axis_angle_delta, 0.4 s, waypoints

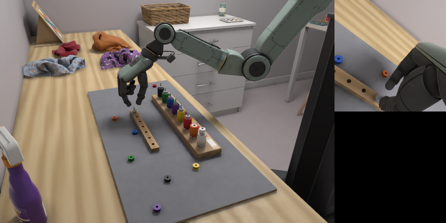R 716 -132 66, 2 0 -100, 100 6 2, 6, tips 19 38 149, 21 74 150, 8 53 90, -13 48 80. Camera 867 746 512, -26 -83 -48, -95 30 0

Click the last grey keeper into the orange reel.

position: 0.0 -0.1 -1.9; rotation: 0.86 0.35 -0.37 0.1; gripper: 0.0; thumb: 0.0 0.6 0.0; index: 0.0 -0.5 0.1; middle: -0.1 0.0 0.0; ring: 0.0 0.0 0.0
